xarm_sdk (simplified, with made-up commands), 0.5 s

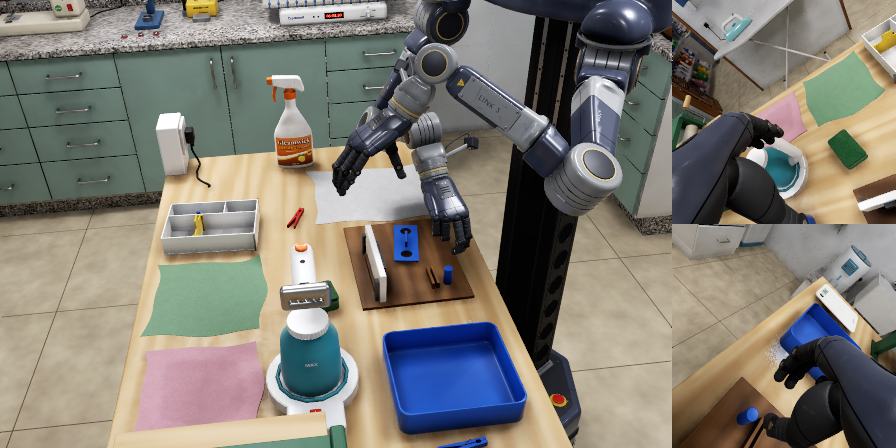R 339 86 122, 0 5 -100, 34 94 4, 35, tips 15 22 124, 24 72 125, 6 72 126, -10 40 66, -21 39 60. L 516 32 321, 0 1 -100, -90 43 1, 96, tips 15 12 123, 21 -106 124, 4 -106 125, -13 -107 122, -28 -104 102. Base. Camera 1206 806 936, -51 -65 -57, -77 64 -4
right.set_servo_cartesian([339.3, 85.8, 121.6, 177.5, -1.1, 160.1])
right.set_gripper_position(312)
right.move_thumb(15.4, 21.6, 124.4)
right.move_index(24.1, 71.6, 125.0)
right.move_middle(6.5, 72.1, 125.7)
right.move_ring(-9.7, 40.3, 65.9)
right.move_little(-21.4, 38.9, 59.5)
left.set_servo_cartesian([516.3, 31.5, 321.4, 179.6, 0.2, -115.7])
left.set_gripper_position(850)
left.move_thumb(15.0, 12.0, 123.1)
left.move_index(21.1, -105.7, 124.2)
left.move_middle(4.0, -106.2, 125.3)
left.move_ring(-12.6, -106.9, 121.5)
left.move_little(-28.1, -104.4, 102.2)
base.move(0.0, 0.0, 0.0)

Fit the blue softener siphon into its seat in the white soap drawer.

right.set_servo_cartesian([336.5, 90.2, 115.8, 177.1, 0.1, 161.5])
right.move_thumb(15.6, 21.9, 124.5)
right.move_middle(6.4, 72.1, 125.7)
right.move_ring(-9.8, 40.5, 65.2)
right.move_little(-21.2, 38.9, 59.6)
left.set_servo_cartesian([516.3, 31.3, 321.4, 179.6, 0.3, -115.7])
